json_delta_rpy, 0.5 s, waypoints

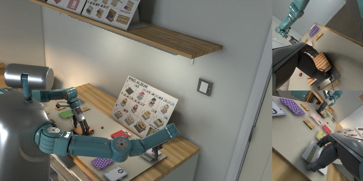R 587 -411 27, 0 1 -100, -7 100 1, 81, tips 15 -1 125, 21 95 125, 4 95 125. L 419 -11 39, 5 -2 -100, -1 100 -2, 73, tips 16 -2 124, 21 -90 126, 4 -91 126. Base. Camera -363 -1175 1005, 65 62 -44, 71 -70 8

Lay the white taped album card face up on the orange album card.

{"right": {"grip": 0.61, "thumb": {"thumb_x": 0.0, "thumb_y": 10.2, "thumb_z": 0.9}, "index": {"index_x": 0.0, "index_y": -6.5, "index_z": 0.9}, "middle": {"middle_x": -0.5, "middle_y": -5.4, "middle_z": 0.0}}, "left": {"position": {"x": 0.0, "y": 0.0, "z": 0.1}, "rotation": {"roll": 0.1, "pitch": -0.2, "yaw": 0.0}, "grip": 0.87, "thumb": {"thumb_x": -0.1, "thumb_y": 5.6, "thumb_z": 0.0}, "index": {"index_x": 0.0, "index_y": -5.7, "index_z": 0.2}, "middle": {"middle_x": 0.0, "middle_y": -6.4, "middle_z": 0.0}}, "base": {"forward": -0.1, "left": -0.7, "turn_left": 0.0}}
